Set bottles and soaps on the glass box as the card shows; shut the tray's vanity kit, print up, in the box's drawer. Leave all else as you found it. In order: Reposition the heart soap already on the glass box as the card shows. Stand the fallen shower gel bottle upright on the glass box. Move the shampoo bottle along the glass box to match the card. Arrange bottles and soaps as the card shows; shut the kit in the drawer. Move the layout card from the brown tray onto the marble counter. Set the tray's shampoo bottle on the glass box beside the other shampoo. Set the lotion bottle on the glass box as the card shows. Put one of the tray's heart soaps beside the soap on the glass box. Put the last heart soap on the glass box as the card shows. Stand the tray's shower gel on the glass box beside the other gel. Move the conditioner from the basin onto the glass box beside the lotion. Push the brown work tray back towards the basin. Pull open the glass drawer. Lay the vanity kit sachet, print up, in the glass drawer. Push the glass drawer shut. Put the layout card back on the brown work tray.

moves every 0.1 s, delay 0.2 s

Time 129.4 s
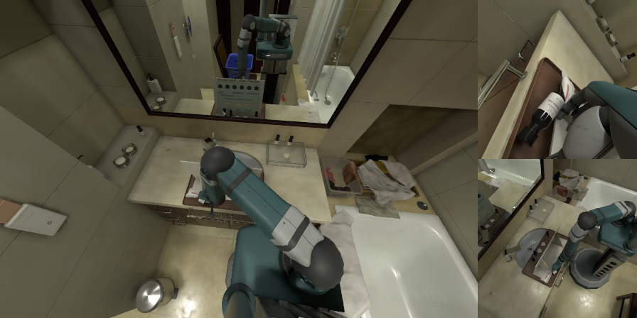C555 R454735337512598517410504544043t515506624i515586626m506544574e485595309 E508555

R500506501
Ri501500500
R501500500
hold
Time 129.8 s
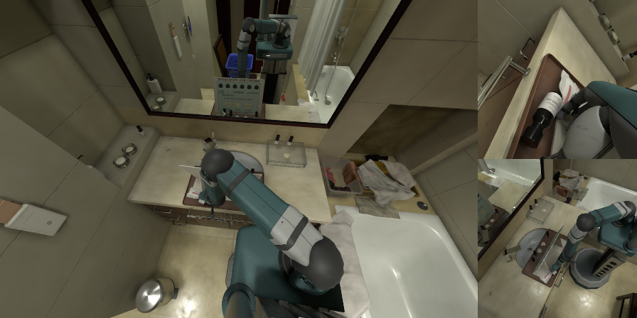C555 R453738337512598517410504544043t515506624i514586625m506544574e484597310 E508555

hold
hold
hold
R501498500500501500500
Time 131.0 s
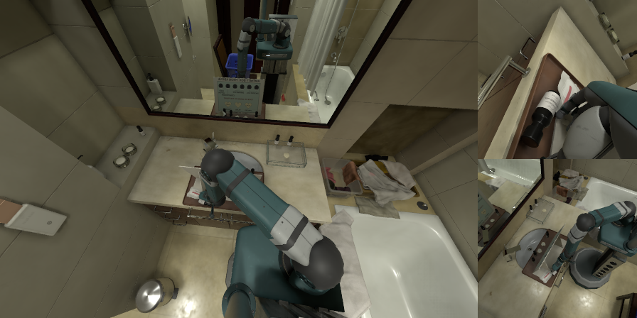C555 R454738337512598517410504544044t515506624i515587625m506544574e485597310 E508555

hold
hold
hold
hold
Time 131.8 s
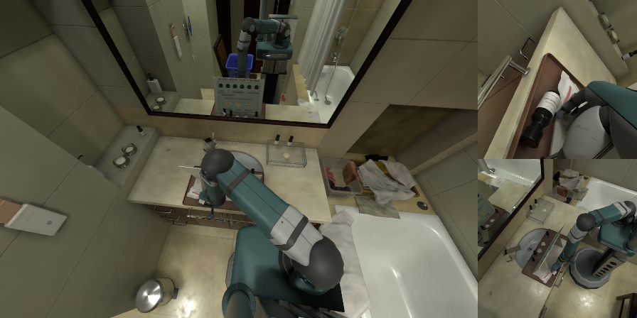C555 R454738337512598517410504544044t515506624i515587625m506544574e485597310 E508555

hold
Ri499498500
hold
hold
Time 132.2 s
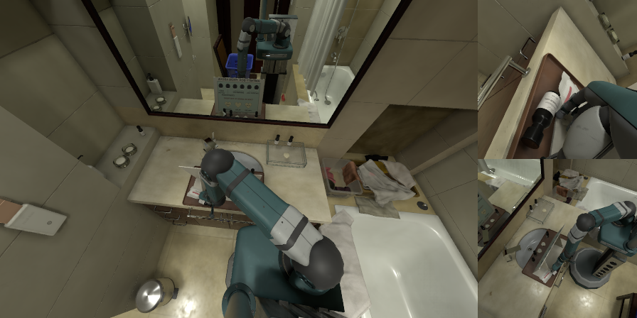C555 R454738337512598517410504544044t515506624i515587625m506544574e485597310 E508555

hold
hold
hold
hold
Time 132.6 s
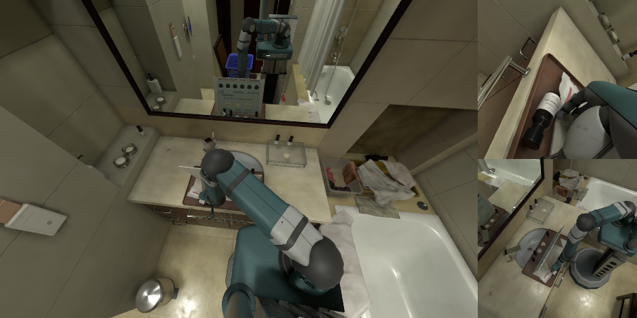C555 R453738337512598517410504544044t515506624i515587625m506544574e485597310 E508555

hold
hold
hold
hold
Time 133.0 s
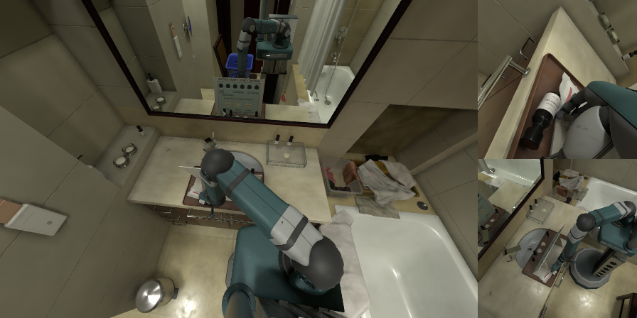C555 R453738337512598517410504544044t515506624i515587625m506544574e485597310 E508555

Ri501499501
hold
Ri500499500
hold
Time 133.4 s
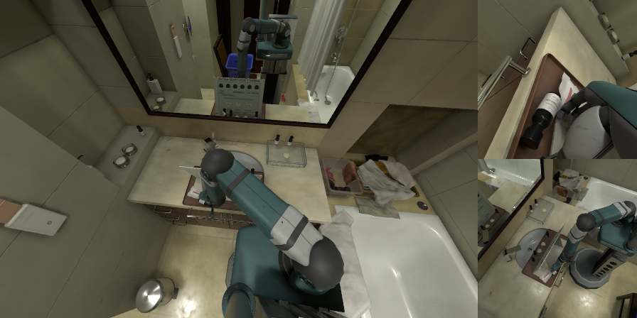C555 R453738337512598517410504544044t515506624i515587626m506544574e485597310 E508555

hold
hold
hold
R504498500
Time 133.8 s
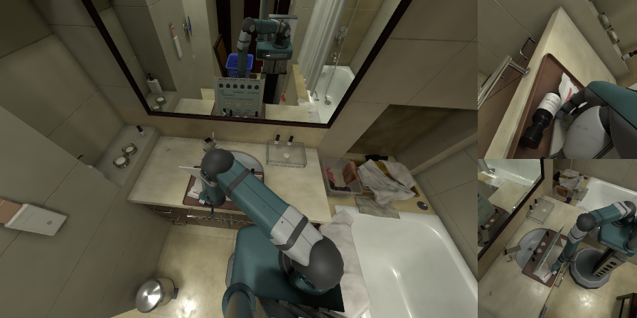C555 R454738337512598517410504544044t515506624i515587626m506544574e485597310 E508555

R508497500500501500500
R510497500500502500500
R510497500
R509497500500501500500
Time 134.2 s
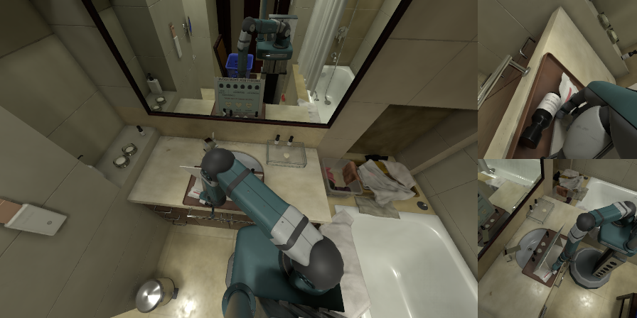C555 R455737337513598517411504545044t515506624i515587626m506544574e486596310 E508555

R509497500500501500500
R506497500
Ri500497500
hold
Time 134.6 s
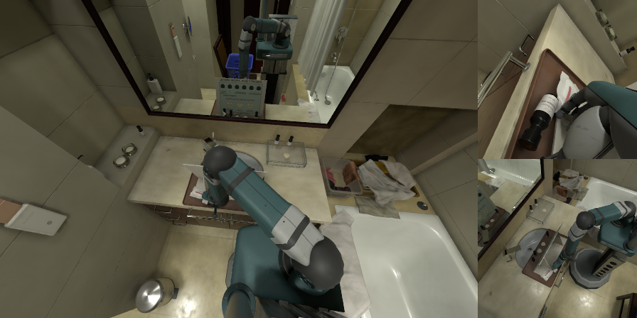C555 R459736337513598517411504546044t515506624i515588626m506544574e487595311 E508555

hold
Ri499497499
hold
hold
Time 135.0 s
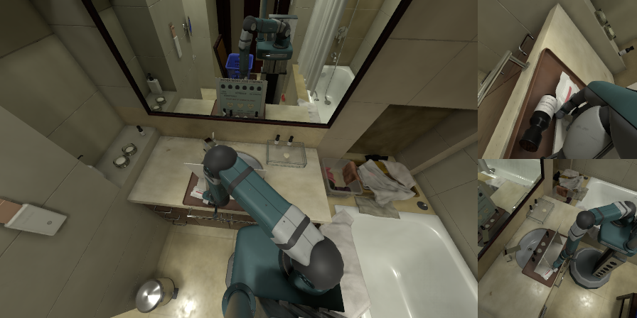C555 R459736337513598517412504546044t515506624i515587626m506544574e487595311 E508555

hold
Ri500499500
hold
hold
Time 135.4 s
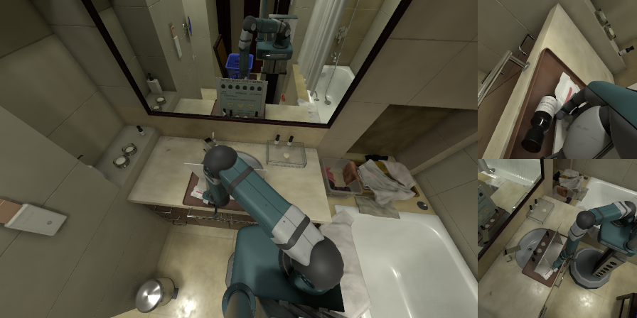C555 R459736337513598517411504546043t515506624i515586625m506544574e487595311 E508555

hold
Ri500499501
hold
hold
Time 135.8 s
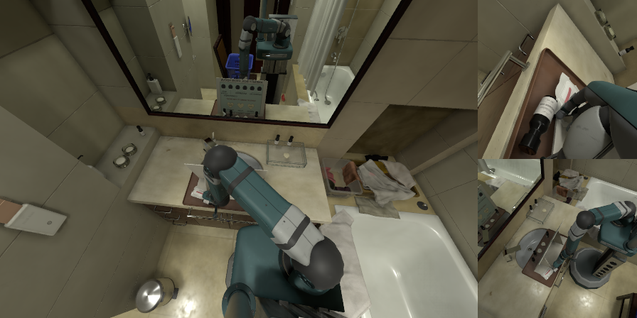C555 R459736337513598517411504546043t515506624i515586625m506544574e487595311 E508555

R501500501
Ri499499500
hold
hold
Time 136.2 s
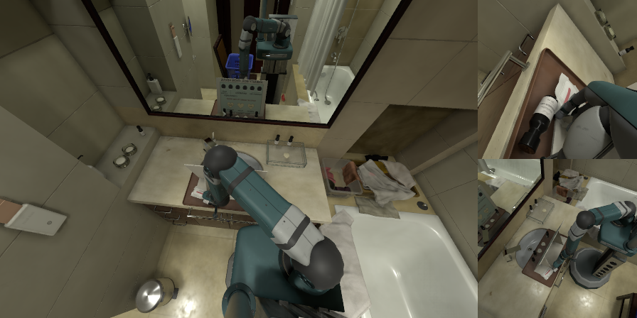C555 R459736337513598517412504546043t515506624i515587626m506544574e487595311 E508555

hold
Ri500499499
hold
hold
